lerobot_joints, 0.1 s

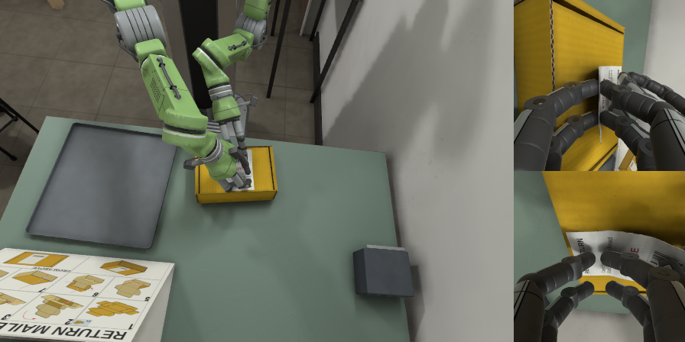R joints -30 46 34 21 59 -107 -123, 595 221 98, -2 47 -88, -99 -15 -6, 4, tips 18 -11 146, 18 9 145, -18 14 147, -18 -14 147. L joints -18 -34 52 103 116 93 1, 526 204 100, 74 37 -56, 57 10 82, 0, tips 18 6 145, 18 -6 146, -18 -5 145, -18 7 146. Torso joints 634. Base. Camera 895 217 808, -42 6 -91, -8 99 10
{"right_j1.pos": -30.1, "right_j2.pos": 46.5, "right_j3.pos": 34.2, "right_j4.pos": 21.1, "right_j5.pos": 58.5, "right_j6.pos": -106.8, "right_j7.pos": -123.5, "right_grip.pos": 3, "right_thumb_x.pos": 17.9, "right_thumb_y.pos": -10.9, "right_thumb_z.pos": 145.7, "right_index_x.pos": 18.4, "right_index_y.pos": 9.2, "right_index_z.pos": 144.9, "right_middle_x.pos": -18.4, "right_middle_y.pos": 13.8, "right_middle_z.pos": 146.6, "right_ring_x.pos": -18.4, "right_ring_y.pos": -13.8, "right_ring_z.pos": 146.7, "left_j1.pos": -18.3, "left_j2.pos": -34.0, "left_j3.pos": 52.4, "left_j4.pos": 103.1, "left_j5.pos": 115.7, "left_j6.pos": 93.0, "left_j7.pos": 0.6, "left_grip.pos": 0, "left_thumb_x.pos": 18.3, "left_thumb_y.pos": 6.0, "left_thumb_z.pos": 145.1, "left_index_x.pos": 18.4, "left_index_y.pos": -6.5, "left_index_z.pos": 145.5, "left_middle_x.pos": -18.4, "left_middle_y.pos": -5.2, "left_middle_z.pos": 145.3, "left_ring_x.pos": -18.4, "left_ring_y.pos": 7.3, "left_ring_z.pos": 146.1, "t1.pos": 634.4, "forward.pos": 0.0, "left.pos": 0.0, "turn_left.pos": 0.0}

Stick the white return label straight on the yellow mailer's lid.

{"right_j1.pos": -30.0, "right_j2.pos": 46.9, "right_j3.pos": 33.0, "right_j4.pos": 20.8, "right_j5.pos": 58.5, "right_j6.pos": -106.2, "right_j7.pos": -124.0, "right_grip.pos": 17, "right_thumb_x.pos": 19.9, "right_thumb_y.pos": -18.8, "right_thumb_z.pos": 148.4, "right_index_x.pos": 18.4, "right_index_y.pos": 18.8, "right_index_z.pos": 147.6, "right_middle_x.pos": -18.4, "right_middle_y.pos": 14.4, "right_middle_z.pos": 146.8, "right_ring_x.pos": -18.4, "right_ring_y.pos": -14.2, "right_ring_z.pos": 146.8, "left_j1.pos": -18.4, "left_j2.pos": -33.9, "left_j3.pos": 52.6, "left_j4.pos": 102.9, "left_j5.pos": 115.7, "left_j6.pos": 93.2, "left_j7.pos": 0.4, "left_grip.pos": 0, "left_thumb_x.pos": 18.3, "left_thumb_y.pos": 5.0, "left_thumb_z.pos": 145.1, "left_index_x.pos": 18.4, "left_index_y.pos": -5.5, "left_index_z.pos": 145.5, "left_middle_x.pos": -18.4, "left_middle_y.pos": -4.3, "left_middle_z.pos": 145.2, "left_ring_x.pos": -18.4, "left_ring_y.pos": 6.3, "left_ring_z.pos": 146.1, "t1.pos": 633.9, "forward.pos": 0.0, "left.pos": 0.0, "turn_left.pos": 0.0}
